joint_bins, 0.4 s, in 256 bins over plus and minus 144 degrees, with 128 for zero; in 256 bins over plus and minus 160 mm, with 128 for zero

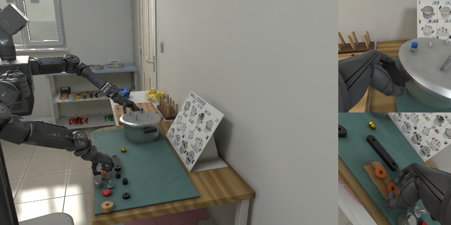R joints 93 104 -130 125 39 -28 41, 349 -399 22, 0 0 -100, 99 11 0, 11, tips 14 22 91, 15 55 91, 5 37 55, -8 34 50, -18 34 44. L joints 90 35 -118 89 44 -15 108, 610 53 91, 0 -64 -77, -100 -1 1, 61, tips 12 -10 105, 17 -83 105, 3 -84 105, -10 -80 102, -23 -79 90. Torso joints 712. Base. Camera 184 -1386 624, 40 86 -33, 91 -42 0

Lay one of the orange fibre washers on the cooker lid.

128 126 139 133 139 119 122 0 128 128 128 128 128 128 128 129 127 128 129 127 128 128 128 128 128 128 128 128 128 128 141 128 124 126 128 130 128 128 130 128 127 129 128 128 128 128 128 128 128 128
